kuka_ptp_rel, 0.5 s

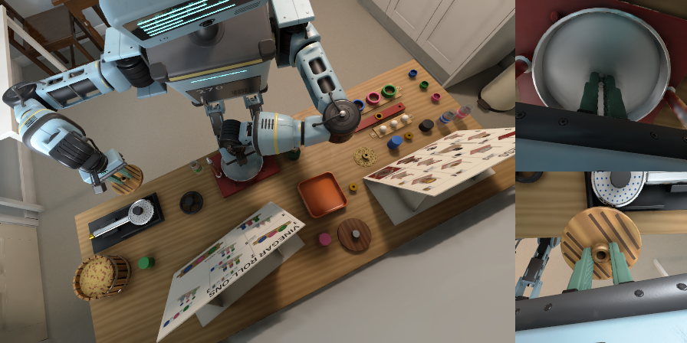R joints 119 85 -81 129 -83 98 19, 362 -389 151, 0 0 -100, 44 -90 0, 23. L joints 113 14 -98 119 82 -85 120, 342 2 37, 0 0 -100, -25 97 0, 9. Torso joints 397. Base. Camera 706 65 851, -36 -1 -93, 19 98 -9

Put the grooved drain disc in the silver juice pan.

R: GRIP(0.0)
L: PTP_REL {A1 -0.61, A2 -0.07, A3 -0.45, A4 -0.22, A5 -0.81, A6 0.25, A7 -0.04}
L: GRIP(0.0)
